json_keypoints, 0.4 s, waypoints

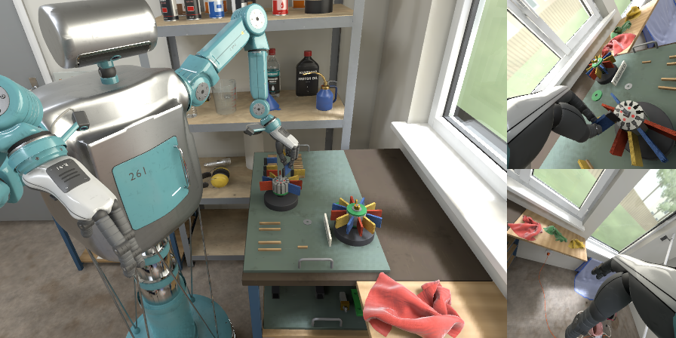R 390 -267 1218, 0 0 -100, 100 0 0, 96, tips 15 -12 123, 21 106 124, 4 106 125. L 258 460 938, 5 0 -100, -99 -12 -5, 0, tips 15 -38 124, 17 -54 126, 6 -45 63. Base. Camera 770 -412 1541, -52 68 -52, 81 58 -6
{"right": {"points": [390.5, -266.6, 1338.3, 332.4, -266.6, 1218.4, 448.4, -266.6, 1218.3], "thumb": [15.0, -12.0, 123.1], "index": [21.2, 105.6, 124.3], "middle": [4.0, 106.3, 125.3]}, "left": {"points": [251.7, 460.4, 1058.3, 247.6, 458.9, 938.0, 267.4, 461.4, 938.9], "thumb": [15.1, -38.3, 124.2], "index": [16.9, -54.2, 125.8], "middle": [6.3, -44.7, 62.9]}, "base": [0.0, 0.0, 0.000]}

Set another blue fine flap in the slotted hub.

{"right": {"points": [390.5, -266.6, 1338.2, 332.4, -266.6, 1218.2, 448.4, -266.6, 1218.1]}, "left": {"points": [252.3, 461.7, 1054.4, 248.7, 460.0, 934.0, 268.5, 462.6, 935.1], "thumb": [16.2, -49.3, 120.5], "index": [18.4, -43.3, 121.9], "middle": [6.3, -44.7, 62.7]}, "base": [0.1, 0.1, 0.000]}
